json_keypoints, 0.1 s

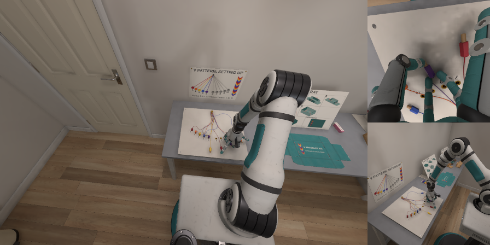R 490 -106 835, -9 -5 -99, 85 51 -10, 36, tips 0 -26 146, 113 -36 129, 15 21 147, -15 20 147, -113 -37 129. Base. Camera 15 194 1704, 58 6 -81, 10 -100 0
{"arm": {"points": [500.4, -99.3, 954.7, 465.8, -119.8, 838.2, 513.3, -91.3, 832.4], "thumb": [0.0, -25.9, 146.4], "index": [113.1, -36.5, 128.9], "middle": [15.5, 21.1, 146.7], "ring": [-15.1, 20.4, 146.7], "little": [-112.5, -36.6, 129.5]}, "base": [0.0, 0.0, 0.000]}

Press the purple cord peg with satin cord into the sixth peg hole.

{"arm": {"points": [497.5, -100.3, 953.9, 466.4, -118.7, 837.1, 506.5, -94.6, 832.1], "thumb": [0.0, -20.9, 146.4], "index": [113.0, -36.4, 129.0], "middle": [12.5, 17.1, 146.7], "ring": [-12.1, 16.4, 146.7], "little": [-113.2, -36.2, 129.1]}, "base": [0.1, -0.2, 0.000]}
